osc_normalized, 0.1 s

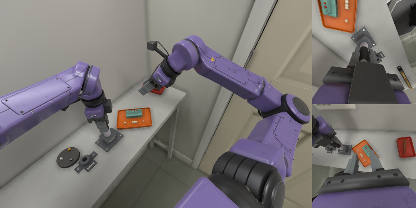R 464 -318 196, 59 32 -74, 48 -88 0, 36. L 491 -136 98, 0 0 -100, -83 55 0, 28. Base. Camera 111 -55 533, 54 -48 -69, -67 -75 0

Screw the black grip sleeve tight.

[0.000, 0.000, 0.000, 0.000, 0.000, 0.000, 0.24, 0.000, 0.000, 0.000, 0.000, 0.000, -0.334, 1.00, 0.000, 0.000, 0.000]
